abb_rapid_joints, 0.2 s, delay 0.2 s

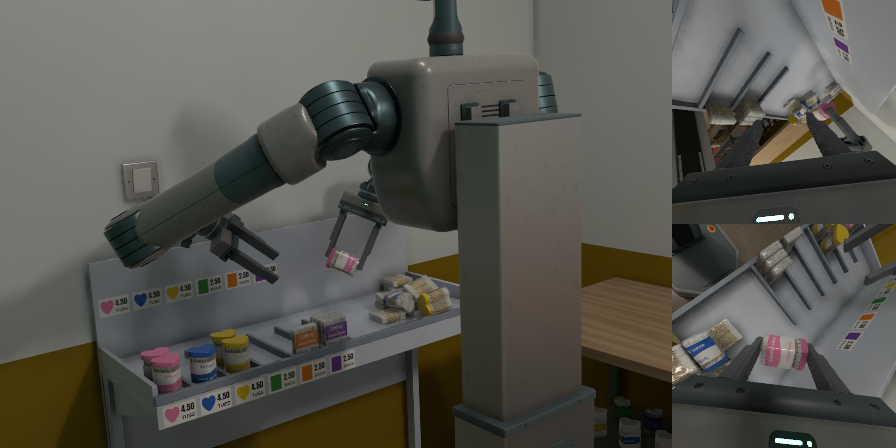R joints 77 46 -97 101 -90 51 -80, 613 -151 160, 9 45 -89, 73 58 37, 78. L joints 54 39 -63 90 -73 67 81, 591 80 190, -16 -75 -64, 76 -51 41, 81. Torso joints 921. Base. Camera -992 999 630, 80 -56 -19, -58 -81 -5
T_ROB_R: MoveAbsJ [76.9,45.8,-96.7,101.1,-89.9,50.9,-80.3], vmax, fine, tool0;
T_ROB_R: g_MoveTo 77.7;
T_ROB_L: MoveAbsJ [54.2,39.0,-63.3,89.9,-72.6,67.4,81.0], vmax, fine, tool0;
T_ROB_L: g_MoveTo 81.4;
Set_torso [921.3];
Set_base [0.0,0.0,0.0];

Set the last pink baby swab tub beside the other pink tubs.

T_ROB_R: MoveAbsJ [77.4,40.5,-96.1,101.2,-84.5,54.0,-111.5], vmax, fine, tool0;
T_ROB_R: g_MoveTo 74.9;
T_ROB_L: MoveAbsJ [52.1,31.4,-61.0,84.0,-66.0,63.0,87.1], vmax, fine, tool0;
Set_torso [919.8];
Set_base [0.0,-0.1,0.0];
